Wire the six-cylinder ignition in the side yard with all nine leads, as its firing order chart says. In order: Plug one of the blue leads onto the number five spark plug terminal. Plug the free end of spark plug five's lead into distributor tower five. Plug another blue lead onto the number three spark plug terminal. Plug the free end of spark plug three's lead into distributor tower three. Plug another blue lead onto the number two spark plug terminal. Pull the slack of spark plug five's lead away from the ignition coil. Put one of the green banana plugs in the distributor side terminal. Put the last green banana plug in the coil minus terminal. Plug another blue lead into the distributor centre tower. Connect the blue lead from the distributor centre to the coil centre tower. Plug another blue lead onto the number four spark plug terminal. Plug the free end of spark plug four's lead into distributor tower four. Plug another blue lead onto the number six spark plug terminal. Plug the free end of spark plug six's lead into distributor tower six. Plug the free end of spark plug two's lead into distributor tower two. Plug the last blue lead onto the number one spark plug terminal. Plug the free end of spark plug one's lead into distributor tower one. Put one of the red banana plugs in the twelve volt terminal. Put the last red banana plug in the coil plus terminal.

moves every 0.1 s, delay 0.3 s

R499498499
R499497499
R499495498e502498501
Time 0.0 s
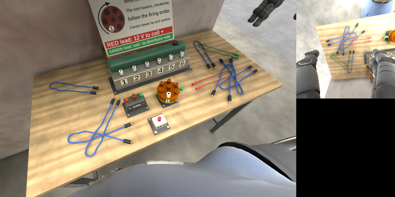C557 R619561377500600500402500481152t500408677i515590678m485590678e654457273 E489556

R499491498e502494501
R499486498e502490502
R498483499e502487502
R498480499e502484502
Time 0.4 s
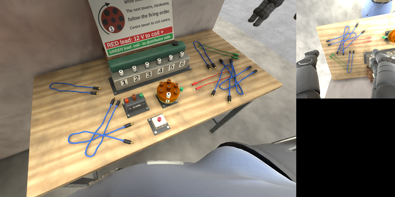C557 R619561377500600500402500481152t500408677i515590678m485590678e654456273 E489556

R499477499e501482501
R499473499e500480500
R499474498e500480501
R499478498e502482502
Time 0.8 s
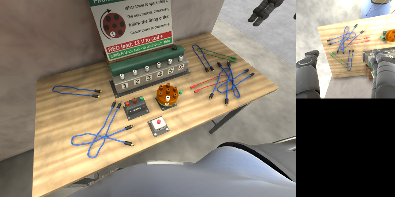C557 R619560377500600500402500481152t500408677i515590678m485590678e654456273 E489556

R499479498e502482502
R499478499e501481502
R499477499e501482502
R499479498e502483502
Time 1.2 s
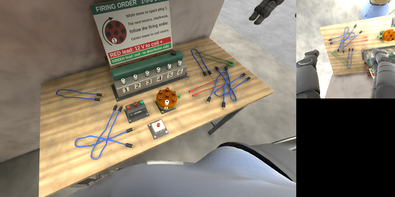C557 R619559377500600500402500481152t500408677i515590678m485590678e653457273 E489556

R499481498e503483502
R499479498e502482502
R499477499e501482502
R498478499e501482502
